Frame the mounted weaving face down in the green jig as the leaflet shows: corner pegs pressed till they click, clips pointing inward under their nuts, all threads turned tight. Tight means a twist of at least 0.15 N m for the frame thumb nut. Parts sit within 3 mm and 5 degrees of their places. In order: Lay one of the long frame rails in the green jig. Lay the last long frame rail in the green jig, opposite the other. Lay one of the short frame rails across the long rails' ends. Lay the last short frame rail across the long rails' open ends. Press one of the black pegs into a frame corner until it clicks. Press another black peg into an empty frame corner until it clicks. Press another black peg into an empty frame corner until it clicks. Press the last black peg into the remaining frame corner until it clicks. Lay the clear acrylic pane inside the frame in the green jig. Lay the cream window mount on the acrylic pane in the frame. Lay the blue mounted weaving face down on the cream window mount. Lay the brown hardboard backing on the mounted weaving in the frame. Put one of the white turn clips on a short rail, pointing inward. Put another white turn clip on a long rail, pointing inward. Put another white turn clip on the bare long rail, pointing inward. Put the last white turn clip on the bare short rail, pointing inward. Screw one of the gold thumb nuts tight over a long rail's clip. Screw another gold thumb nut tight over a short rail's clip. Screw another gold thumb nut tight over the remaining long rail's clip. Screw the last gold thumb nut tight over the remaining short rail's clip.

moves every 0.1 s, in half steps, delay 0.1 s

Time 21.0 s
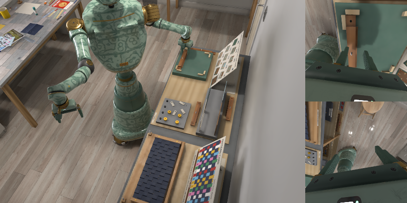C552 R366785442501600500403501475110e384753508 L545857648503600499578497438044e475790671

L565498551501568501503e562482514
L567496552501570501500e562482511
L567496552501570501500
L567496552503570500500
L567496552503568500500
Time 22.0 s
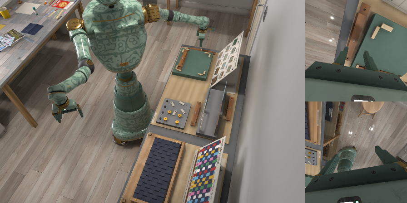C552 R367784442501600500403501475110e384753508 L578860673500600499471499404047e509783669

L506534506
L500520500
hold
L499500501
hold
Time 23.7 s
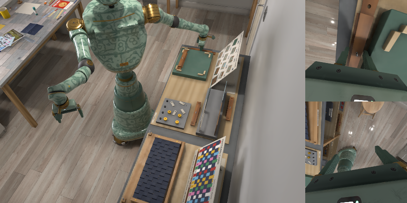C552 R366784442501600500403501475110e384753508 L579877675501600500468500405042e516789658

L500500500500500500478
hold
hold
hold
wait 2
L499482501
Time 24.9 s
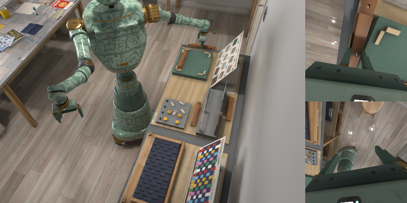C552 R366784443501600500403501475110e385753508 L579860671501600501479501402029e508785667

L498456428499434501500
L498480422499428501500
L500492421499426501500
L500496421499428501500
L500496418499428501500
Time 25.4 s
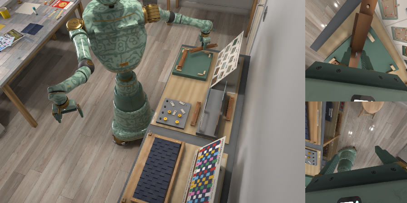C552 R367784442501600500403501475110e385753508 L579854651500600501541501409029e509785667

L498496419499428501500e511518477
L498494422500428500500
L498496422500426500500
L498510428500432500500
L498526436500442500500
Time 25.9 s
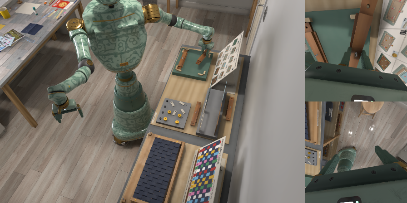C552 R366784442501600500403501475110e385753508 L578854631500600501588500452029e513789661

L500534460499464499500
L500534486499486499500
L499522499
L499508501
hold
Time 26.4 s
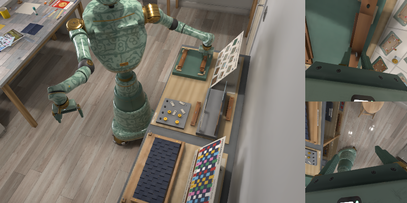C552 R367784442501600500403501475110e385753508 L578861626500600500595500467029e513793656

hold
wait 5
L497506497496500501500
L494514494493500501500
L496520496
L499520499497500500500
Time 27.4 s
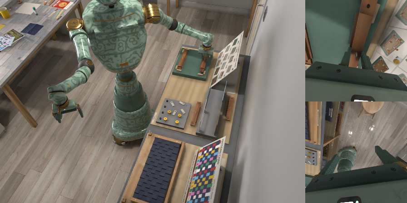C552 R366784442501600500403501475110e384753508 L577863625500600497594500467029e512794656

L499516501
L499510501
L500506503
L503504506
L503504503501500499500
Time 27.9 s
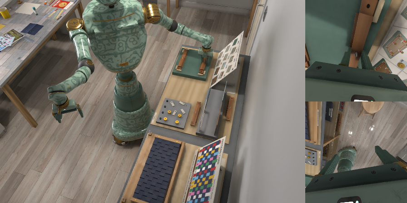C552 R366784442501600500403501475110e384753508 L577866626499600496594499467029e512795655

L503506500
L503508500504500499500
L503508497506500497500
L501506499504500499500
L500504497
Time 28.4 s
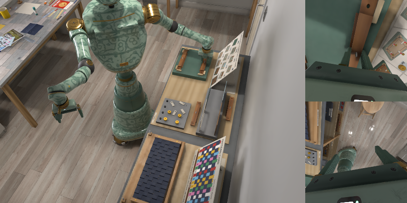C552 R367784442501600500403501475110e384753508 L578868625501600500594499467029e513796653

hold
hold
hold
L500502500500500500515
hold
hold
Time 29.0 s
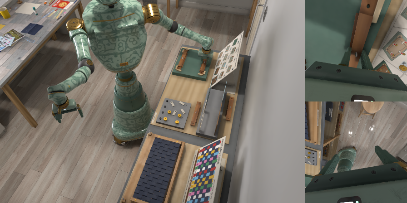C552 R366785442501600500403501475110e384753508 L578869625501600500594499467044e513796653

hold
L499490501
L499472501
L500450492500508500500
L500428475500522497500
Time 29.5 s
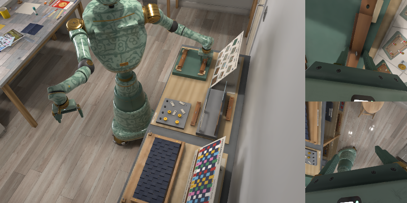C552 R367785442501600500403501475110e384753508 L578865625501600500594499467044e513794655

L498426456500542494500e509482514
L498442436499560493500
L498456425499570493500
L498462422500572492500
L500462424501572490500
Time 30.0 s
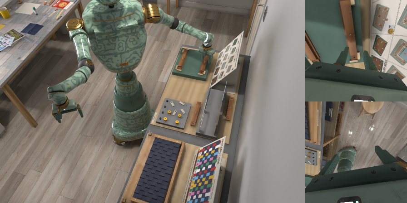C552 R366785442501600500403501475110e384753508 L578850610507600498568494427044e518790656

L498462422503572489500
L500462424504572490500
L501464422506572489500e537490472
L507468422506572489500
L510472422506570489500
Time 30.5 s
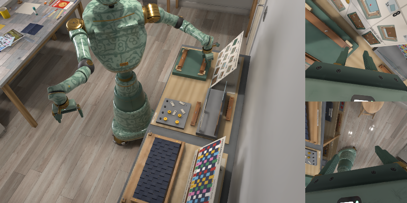C552 R366785442501600500403501475110e385753508 L578840590515599496508495401044e527787650

L517474421508572489500
L520478421510572487500
L524480422510570487503
L528484421511570486500
L532486419513570484500e534486438
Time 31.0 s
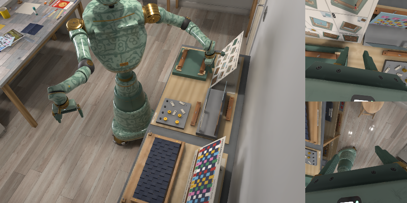C552 R367784442501600500403501475110e385753508 L583835569522597493446506416047e540781636

L535490419513570484500
L538494419513570484500
L544496419516570484500
L545498418517572483500
L545498418517570483500
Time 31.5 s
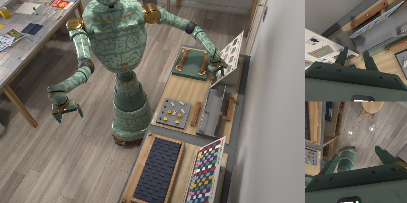C552 R366784442501600500403501475110e385753508 L594833548530595490409526467047e545779616

L544498419517566483500
L542498418518566482500
L535498431517558483500
L525498449513542487500
L515498467508526491500
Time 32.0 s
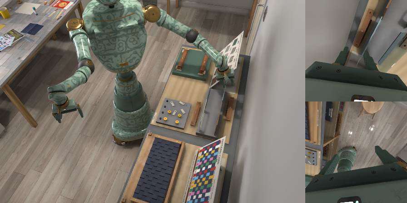C552 R367785442501600500403501475110e385753508 L605833529537592487411539525047e544778595

hold
hold
hold
hold
hold
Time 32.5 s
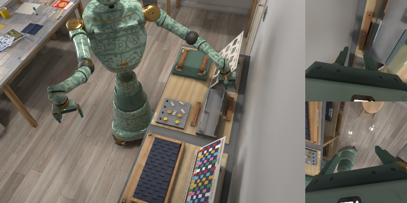C552 R366785442501600500403501475110e384753508 L606833526538591487415540533047e543778593

B504500500
B509499501
L500500497 B515499502
B518499503
B519499503
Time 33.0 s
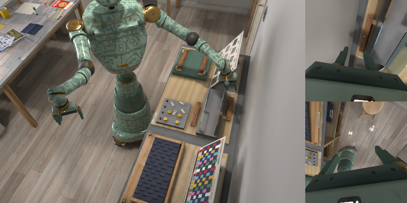C552 R368785437501600500403501475110e386753502 L607833522538591487414540532047e545778588

B516499502
B512499501
hold
hold
hold
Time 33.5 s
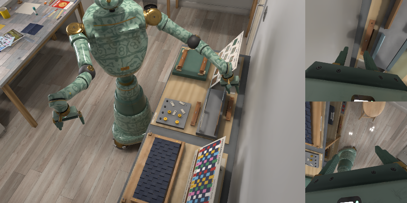C552 R370785431501600500403501474110e387753497 L608833517538591487414540532047e545778583

hold
hold
hold
hold
hold
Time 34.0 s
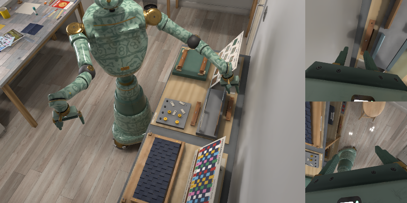C552 R370785431501600500403501474110e387753497 L608833517538591487414540532047e545778583

hold
R500502500
R500508500e501508499 L500498500e503506503
R499512501e501514499 Le504510504
R499514501e501518499 Le504512504
